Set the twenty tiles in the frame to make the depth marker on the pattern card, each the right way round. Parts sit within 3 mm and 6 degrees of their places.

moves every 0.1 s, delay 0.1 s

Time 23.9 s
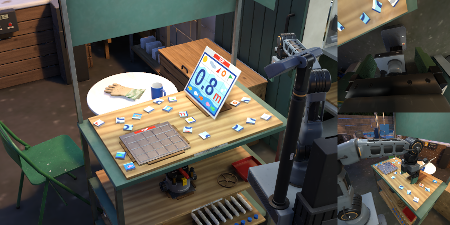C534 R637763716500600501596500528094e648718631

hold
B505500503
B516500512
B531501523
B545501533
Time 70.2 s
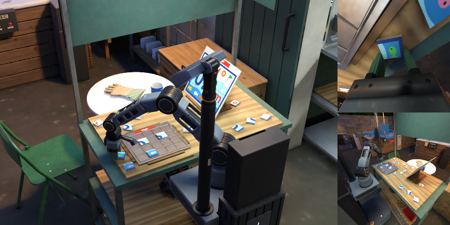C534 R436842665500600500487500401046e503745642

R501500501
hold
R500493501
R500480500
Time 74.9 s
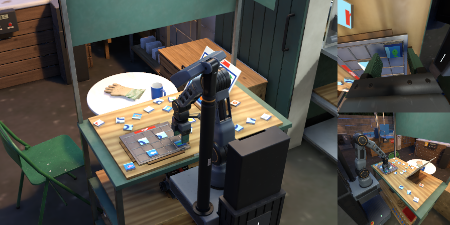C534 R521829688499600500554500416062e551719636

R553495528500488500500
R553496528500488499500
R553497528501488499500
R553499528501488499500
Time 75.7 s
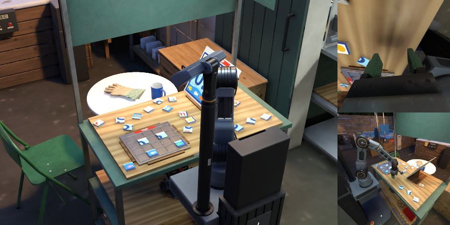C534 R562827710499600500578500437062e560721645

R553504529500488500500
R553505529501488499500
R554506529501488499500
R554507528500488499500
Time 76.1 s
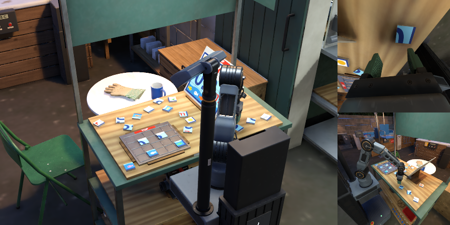C534 R585828721499600500587501451062e568726656

R553510528500488499500
R546514525501490500500
R536517519501492500500
R523515513500495499500
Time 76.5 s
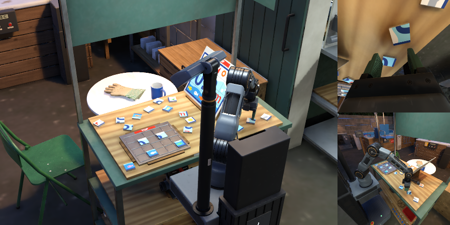C534 R606832732499600500594501466062e579735667

hold
hold
R500500500501500500500
hold
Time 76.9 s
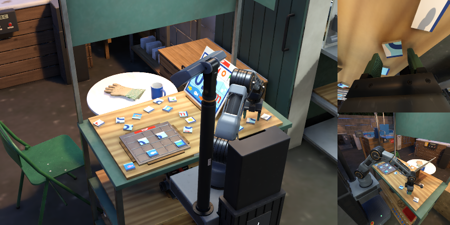C534 R612835736500600499595500470062e582740671

hold
R500509502
R500518503
R501517503
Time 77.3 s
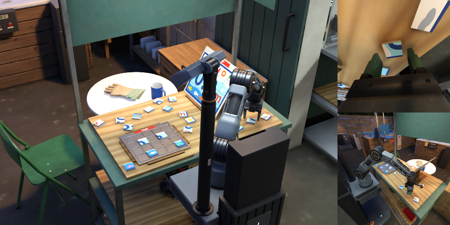C534 R612837736500600500596500470062e583740671

R500510501
R501504500
hold
R500500500
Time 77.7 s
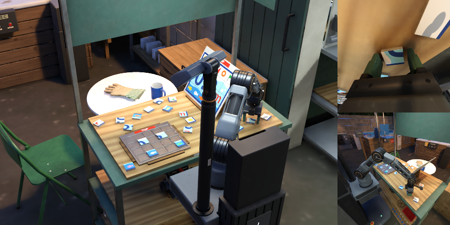C534 R612842737500600500596500470062e584743673

hold
hold
hold
R500500500500500500474
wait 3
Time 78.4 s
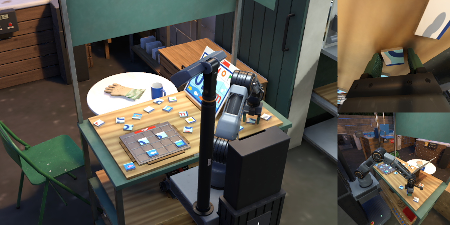C534 R612842737500600500596500470062e584743673

hold
hold
hold
hold
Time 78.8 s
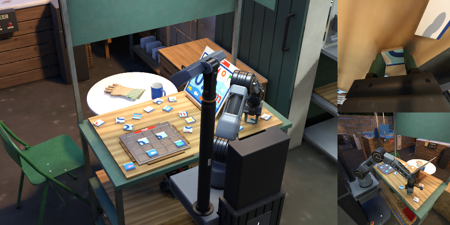C534 R612842737500600500596500470045e584743673

R500493500
R500480500
R490472496500502500500
R472474490500504500500
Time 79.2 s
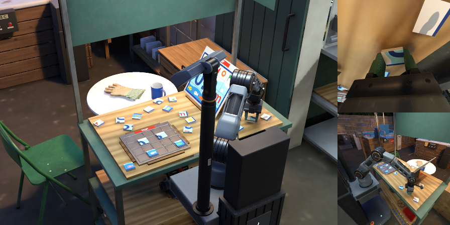C534 R612837737500600500595500470045e583741672

R455480485500506500500
R445486481500508500500
R442490479499509500500
R440492479499509500500
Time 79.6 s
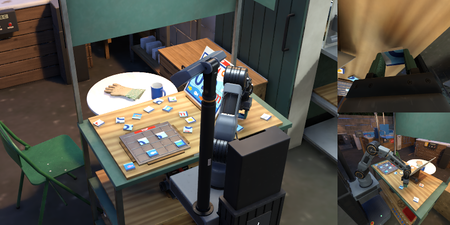C534 R593829730500600501592500461045e574732664

R440493479500508500500
R440494479500508501500
R440495479500509501500
R440496479499509501500
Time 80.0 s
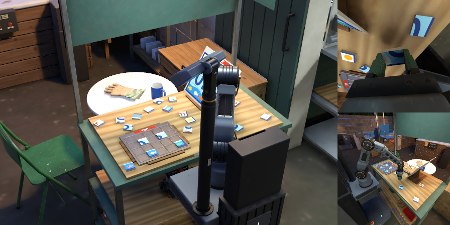C534 R568826721500600501586500450045e563725655

R440497479499509500500
R440498479500509500500
R439499480500509501500
R439500479500508501500
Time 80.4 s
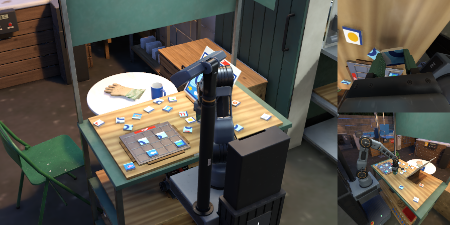C534 R542825712501600500579500439045e555722648

R439501479500508501500
R439501479500509500500
R439501480500509500500
R439502480499509501500
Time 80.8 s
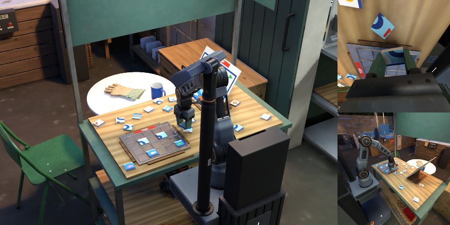C534 R517825703501600501571500429045e548722645

R439504479500509501500
R440504479500509501500
R439505480500509501500
R439506480500509501500
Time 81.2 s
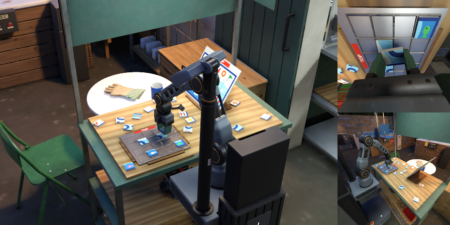C534 R492826695500600500561500421045e538724645

R439508480500508500500
R439509480500508500500
R446512482500508501500
R457515485500506501500
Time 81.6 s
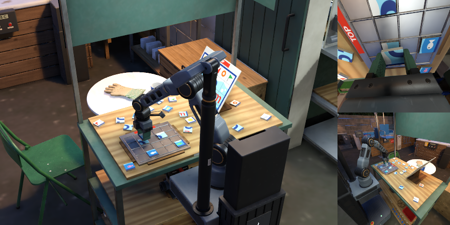C534 R466830686501600500551500414045e525730646

R473513491500504501500
R487508497
hold
R500500500
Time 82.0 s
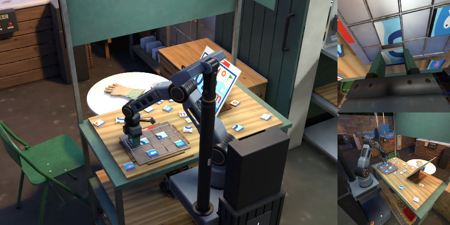C534 R457834683500600500546500411045e517735647

hold
R500503500
R499509499
R499512499
R500510499
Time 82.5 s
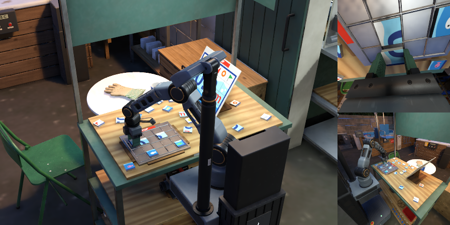C534 R457836683500600500546500411045e516736647

R500505499
R500502499
hold
hold
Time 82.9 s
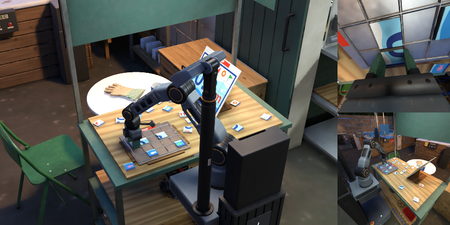C534 R457839682500600500546501411045e515737648

R500501500499499500517
hold
R500500500500500500500
hold
R500500500
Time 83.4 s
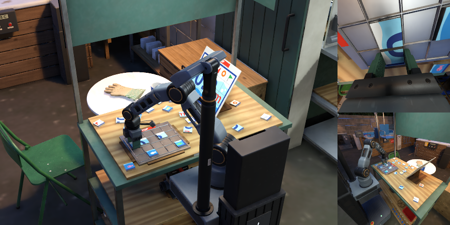C534 R457839682500600500547500412053e515737648

hold
R500495500
R500485500
R496478509499502502500
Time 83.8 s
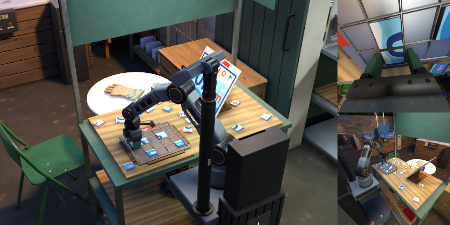C534 R457838682500600500547500412062e515736648

R489476525497505505500
R481481541496508509500
R476487551495510512500
R474493555495511513500
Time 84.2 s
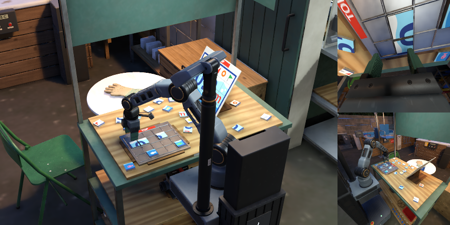C534 R451828694490599496539500408062e516739654

R473497557495512514500
R473500557496512514500
R474502556497511514500
R476505552498510513500
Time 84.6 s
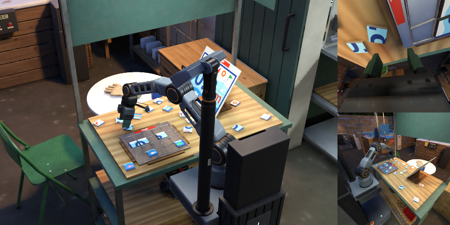C534 R441827715473596492525499403062e513749664

R479508546499509512500
R483511538499508510500
R487515527500506507500
R491514516500504504500
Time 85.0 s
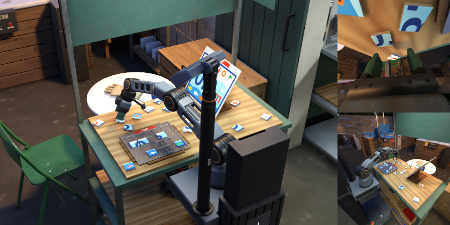C534 R433830734457590494513499401062e510768676

R495508506
hold
R500500500501500501500
hold
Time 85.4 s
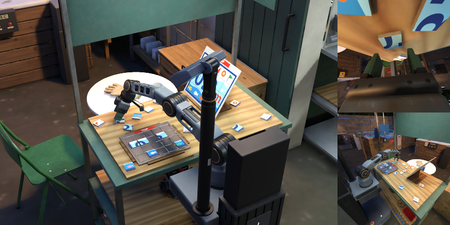C534 R430834738454589495509499400062e509775678

hold
hold
R500509500
R500517500
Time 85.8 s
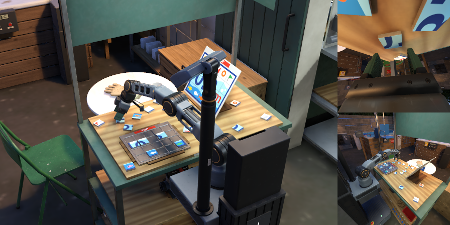C534 R430834738453588496509500400062e509774678

R500517500
R501510500
R501504500
hold
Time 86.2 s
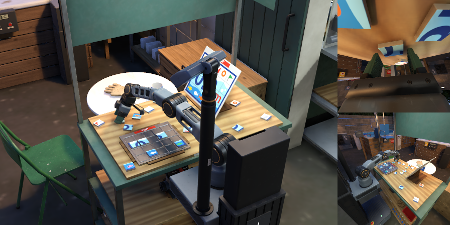C534 R431839738453588496509500400062e509777678

R500500500
hold
R500500500500500500474
hold
hold
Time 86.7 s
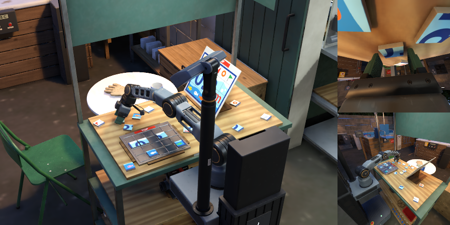C534 R431840738453588496509500400062e509777678

hold
hold
hold
R500497500
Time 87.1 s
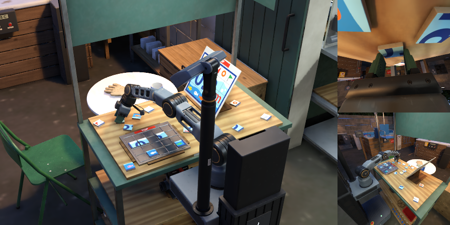C534 R431840738453588496509500400045e509777678

R500486500
R501475498500499500500
R507472488500490500500
R515476476499480500500
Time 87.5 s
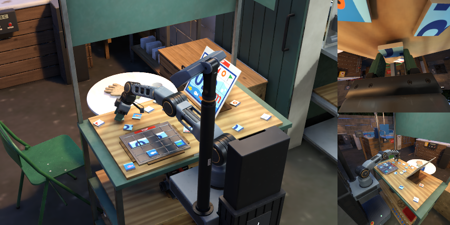C534 R431835738453588496510500400045e510774678

R522483465499471500500
R527488458500465500500
R530492455500462500500
R531494455499462500500
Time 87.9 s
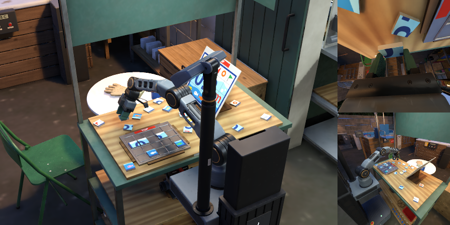C534 R439827725458588479546501411045e514760674

R531497456499462499500
R530499456499462499500
R531500456499461499500
R532500457499461499500
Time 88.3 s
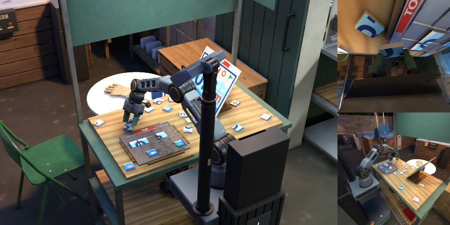C534 R451825707475588461585501448045e517749668

R532502457499462500500
R532503458499462500500
R532505459500462499500
R531508461500463499500
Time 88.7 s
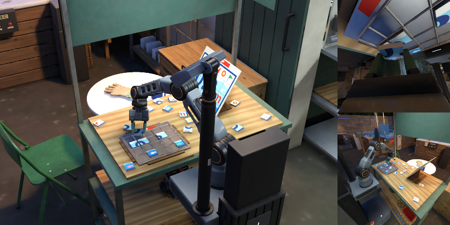C534 R466826687503588453600501507045e519739658

R525513467499469500500
R518516477499478500500
R510511488500488499500
hold
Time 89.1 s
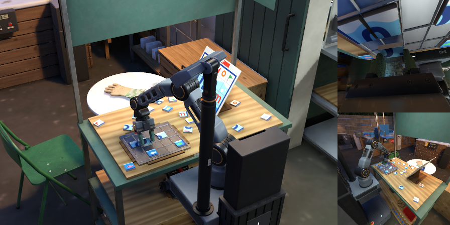C534 R475831675520588457590501543045e519737654

hold
hold
R500507501
R500513501
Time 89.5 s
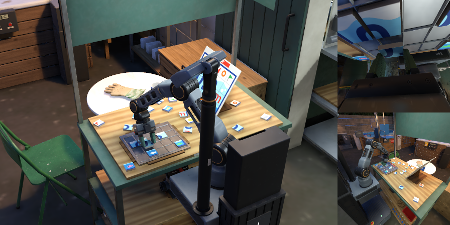C534 R476832674522588458589500546045e519737653

R500513500
R500508500
hold
hold
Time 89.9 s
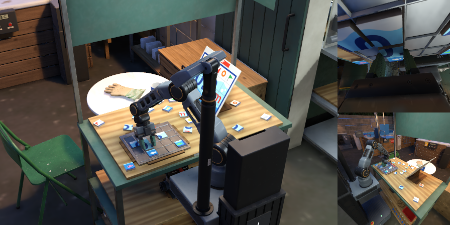C534 R476836674522588458589500546045e517739654

R500500500
hold
R500500500500500500517
hold
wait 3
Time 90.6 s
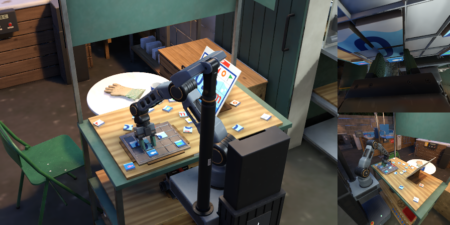C534 R476837674522588458589500546051e517739655

hold
R500499500
R500491500
R501482503501499501500
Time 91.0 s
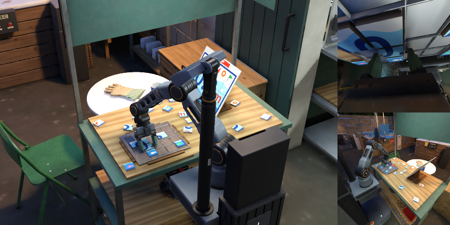C534 R476837674522588458589500546062e517739655

R502478519504498503500
R503481538508496505500
R504487553512494507500
R504492559514493508500
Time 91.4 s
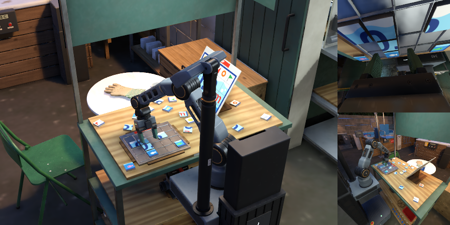C534 R477829682520591464587500549062e521736654

R504495561514493509500
R504497562514493509500
R504498562514493510500
R503499562514493510500
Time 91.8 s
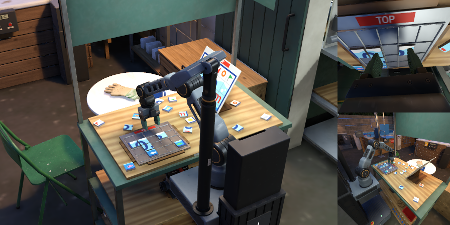C534 R478826707510598484582500557062e524737660

R503500563514492510500
R503500562514492511500
R503501562513493512500
R503502563513493512500
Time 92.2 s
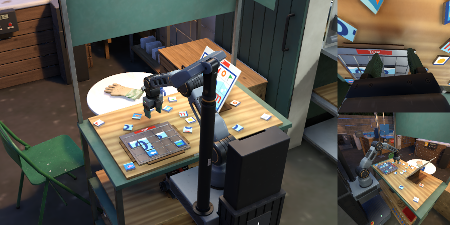C534 R480826733496600504575500566062e527742668

R503504563512493512500
R503504562512493512500
R503505561512493513500
R502507560512493513500
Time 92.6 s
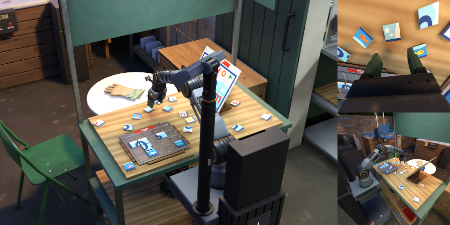C534 R481826759478596519568500573062e529751678

R502509554510494512500
R501511546508495510500
R501512533507496508500
R500513522505497506500
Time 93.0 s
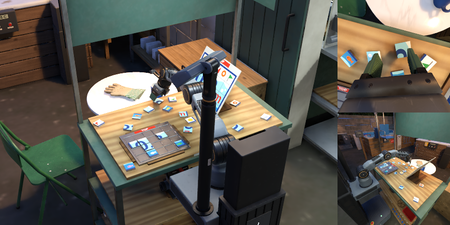C534 R482829782461587529561500579062e532769690

R499509511
hold
hold
hold
